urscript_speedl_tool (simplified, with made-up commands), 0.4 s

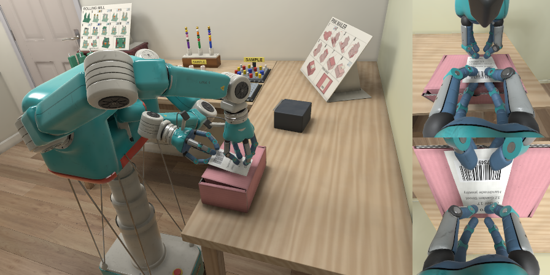R 45 497 677, 7 100 -2, 93 -5 37, 21, tips 0 -17 124, 17 0 123, 0 17 123, -17 0 123. L -37 495 715, 86 32 -39, -9 -67 -74, 22, tips 0 17 123, 17 0 123, 0 -18 123, -18 0 123. Base. Camera 609, -6 52 85, 99 11 0

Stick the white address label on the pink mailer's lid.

right: speedl(in_tool([-0.009, 0.003, 0.007, 0.00, 0.00, 0.00]), a=5)
right: rq_move(213)
right: set_thumb([0.000, 0.000, 0.000])
right: set_index([0.000, 0.000, 0.000])
right: set_middle([0.000, 0.000, 0.000])
right: set_ring([0.000, 0.000, 0.000])
left: speedl(in_tool([0.000, 0.005, 0.014, -0.09, -0.07, 0.02]), a=5)
left: rq_move(211)
left: set_thumb([0.000, 0.000, 0.000])
left: set_index([0.000, 0.000, 0.000])
left: set_middle([0.000, 0.000, 0.000])
left: set_ring([0.000, 0.000, 0.000])
set_base([0.000, 0.000, 0.000])
